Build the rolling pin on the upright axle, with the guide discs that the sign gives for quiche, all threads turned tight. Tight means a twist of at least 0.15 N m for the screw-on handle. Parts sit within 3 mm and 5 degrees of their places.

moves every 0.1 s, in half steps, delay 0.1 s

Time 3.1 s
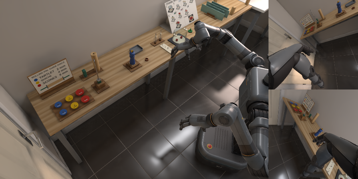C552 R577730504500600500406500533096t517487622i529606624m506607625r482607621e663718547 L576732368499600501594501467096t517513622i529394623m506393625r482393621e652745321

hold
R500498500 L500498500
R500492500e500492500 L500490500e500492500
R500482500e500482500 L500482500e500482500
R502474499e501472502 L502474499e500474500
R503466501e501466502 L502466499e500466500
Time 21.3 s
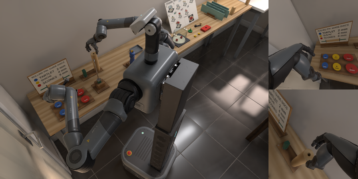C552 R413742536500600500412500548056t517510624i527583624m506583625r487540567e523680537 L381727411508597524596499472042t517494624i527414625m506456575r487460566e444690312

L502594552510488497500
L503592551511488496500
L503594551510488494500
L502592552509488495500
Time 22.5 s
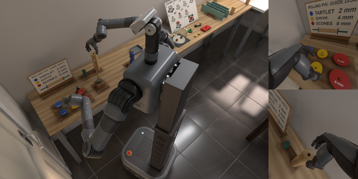C552 R413742536500600500412500548056t517510624i527583624m506583625r487540567e523680537 L383775438509591541600494492042t517494624i527414625m506456575r487460567e446726337

hold
hold
L499500498
hold
L499500498
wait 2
L499514498
L499528498
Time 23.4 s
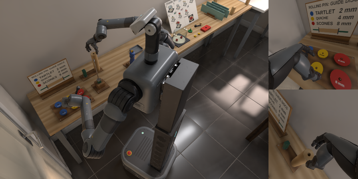C552 R413742536500600500412500548056t517510624i527583624m506583625r487540567e523680537 L382775438509591541600494492042t517494624i527414625m506456575r487460567e446726336

L499536498
L497538499503500501500
L497534499
L500526500t500499500i500502500
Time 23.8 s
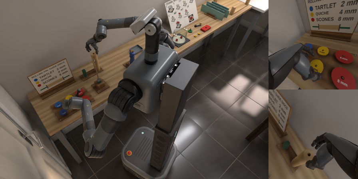C552 R413742536500600500412500548056t517510624i527583624m506583625r487540567e523680537 L382783438509591542600494492042t517494624i527414625m506456575r487460567e448728338

Lt500497500i500505500
L502504499t500497500
Lt500497500i500505500
Li500505500
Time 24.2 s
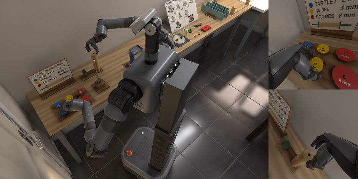C552 R413742536500600500412500548056t517510624i527583624m506583625r487540567e523680537 L382786438509590542600494492038t517492624i527418625m506456575r487460567e449729339

Lt500498500i500505500
Lt500502500i500505500
Lt500499500i500502500
Lt500494500i500505499m500500498r500500498
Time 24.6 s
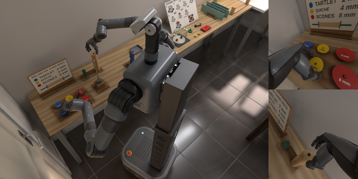C552 R413742536500600500412500548056t517510624i527583624m506583625r487540567e523680537 L382786437509590542600494492036t517492624i526423625m506456575r487460567e449729339

Lt500492500m500500497r500500497
L500498500t500492499i499506499m500500497r500500497
L500492500t501492500m500500497r500500497
L500484500t501493500m500500497r500500497
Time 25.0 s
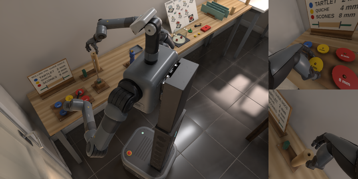C552 R413742536500600500412500548056t517510624i527583624m506583625r487540567e523680537 L382786438509590542600494492034t516490623i526423625m506456572r487460563e449729339

L499474498m500500497r500500497e488488491
L500460500m500500497r500500497
L504442502499502498500
L507428508500506500500m500500497r500499498
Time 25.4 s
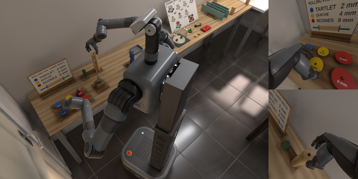C552 R413742535500600500412500548056t517510624i527583624m506583625r487540567e523681537 L382779438509590542600494492034t516490624i526423625m506456568r487460560e447727337

L518420524500514500500
L529416539500522500500
L534416543500526500500e456468504
L535416545499528498500
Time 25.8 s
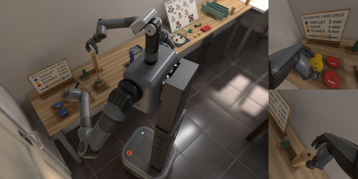C552 R413742535500600500412500548056t517510624i527583624m506583625r487540567e523681537 L387761444514590541598494480034t516490624i526423625m506456565r487459558e442722335

L535414545499528498500
L535414545500528500500
L535416545500528500500
L533414546500526500500
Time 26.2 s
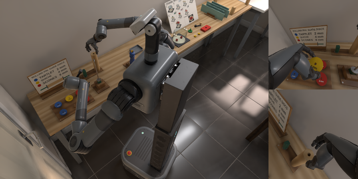C552 R413742536500600500412500548056t517510624i527583624m506583625r487540567e523681537 L395742454522590537591494460034t516490624i526423625m506456565r487459558e433716339

L532414544500526500500
L535416545500528500500
L536418548500528500500
L539424554500528500500
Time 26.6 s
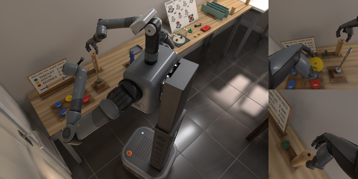C552 R413742536500600500412500548056t517510624i527583624m506583625r487540567e523681537 L403723464529591531581494442034t516490624i526423625m506456565r487459558e423710347

L546438561499528498500t502493500r500499500
L553456569499530498500e471478571
L555478572500528500500e480484571
L554496571503524501500
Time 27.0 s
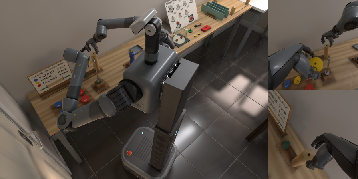C552 R413741536500600500412500548056t517510624i527583624m506583625r487540567e523681537 L413711478535591523566494425034t517490624i526423625m506456565r487458558e416704362

L543506556502518499500
L531508538500512500500
L517504518
hold
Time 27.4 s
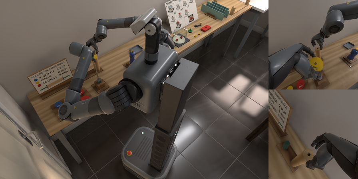C552 R414742536500600500412500548056t517510624i527583624m506583625r487540567e523681537 L422712489538591519556493418034t517490624i526423625m506456565r487458558e415704375

L499500498502500499500
hold
hold
R499514498500498500500 L499510503
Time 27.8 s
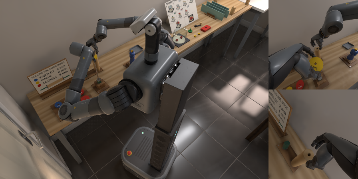C552 R413742535500600500412500548056t517510624i527583624m506583625r487540567e523681537 L422712489538590519556494418034t517490624i526423625m506456565r487458558e415704375

R500528496 L499518503
R500536496 L499520503
R498536497 L499518503
R498532497 L500516500
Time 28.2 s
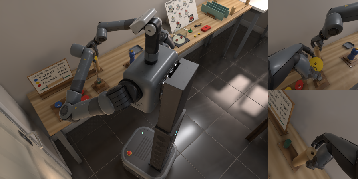C552 R413748535500600500412500547056t517510624i527583624m506583625r487540567e522683537 L422716489538590519556494418034t517490624i526423625m506456565r487458558e415705375

R500524500503500501500t500503500i500497500m500497500 L500516500
R502514499t500506500i500495500m500495500 L502524499
R502504499500500500500i500495500m500495500 L502538499
Rt500504500i500495500m500495500 L500558500
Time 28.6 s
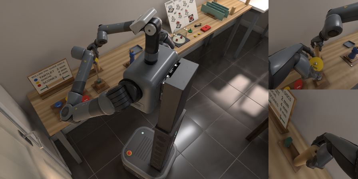C552 R413752535500600501412500547051t517513624i527580624m506580625r487540567e522685536 L422720490538590519556494418034t517490624i526423625m506456565r487458558e416707374

R500500500t500498500i500496500m500495500 L500578500
Ri500495500m500495500 L500588500
Ri500501500m500495500 L500590500
Rt500502500i500501500m500499500 L502592499
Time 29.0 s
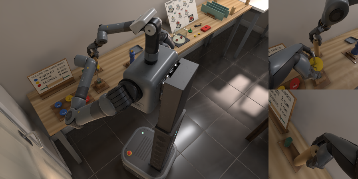C552 R413752535500600500412500547045t517513624i526574624m506573625r487540567e522685536 L422739490538590519556494418034t517490624i526423625m506456565r487458558e420713371

Rt501517498i500494499m500495498r500500499 L502592499
Rt502531493i499486497m500488495r500500497 L502590499
Rt503538489i499482496m500483494 L500584500
Rt503536489m500483494r500500497 L500566500e512514498
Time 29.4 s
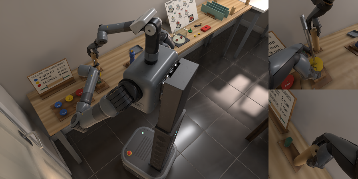C552 R413752535500600500412500547040t517517623i526574624m506573624r487540565e522685536 L422759489538591519556493418034t517490624i526423625m506456565r487458558e426720370

R500498500t504537488i498479495m500480493r500500497 L500546500
R500492500r500500497 L499530498
R500482500r500500497 L500520500t501495500i500505500
R500468500 L502510499t500498500i500502500
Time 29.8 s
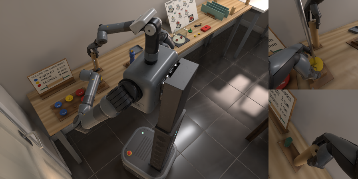C552 R413752535500600500412500547039t516518624i526574624m506572624r487540561e522685536 L422769490538591519556494418034t517490624i526423625m506456565r487458558e428723370

R501454497r500501497 L502502499t500501500i500499500
R501432497 Lt500501500
R502414495 L498498497t500502500i500498500
R505404484t505537488r500501499 L487492489t500503500i500498500
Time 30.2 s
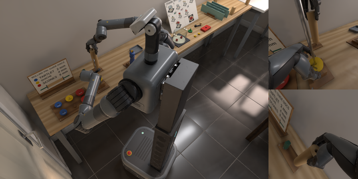C552 R413740534500600501412500547039t516517624i526574624m506572624r487541558e523681537 L422770490538591519556494418036t517491624i526421625m506456565r487458558e429723370

R507398471 L469486478t500505500i501493500m500500502r500501501
R509396463 L449482462500498500500t500506500i501491500m500500505r500501505
R510398460 L434480452502494499500t500501500i500496500m500500506r500502506
R510400460 L428490449500482500500t500498500i500499500m500500506r500501505
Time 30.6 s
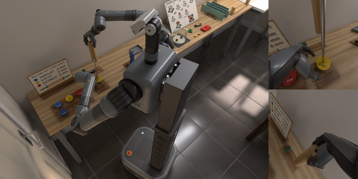C552 R415718528500600501412500547039t516517624i526574624m506572624r487542557e524672538 L414767484538591520558494418045t517497624i527414625m506456569r487459561e426721366

R511400462 L428502449500470500500m500500504r500500504
R511400462 L436510456500466500500m500500503
R512398461 L443514463500466500500
R511400459 L446518466498464501500r500500501
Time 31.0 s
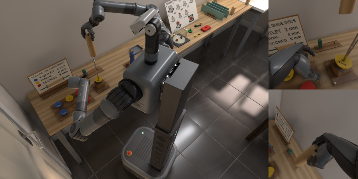C552 R417696520500600501412500547039t517517624i526574624m506572624r487542557e523664538 L398767473533590528574494433043t517494624i527414625m506456574r487459566e427720357

R511406455 L446518466499464503500
R514416439e476474490 L445516464501464502500
R519434425 L446516466500464500500
R522462414 L446518466500464500500
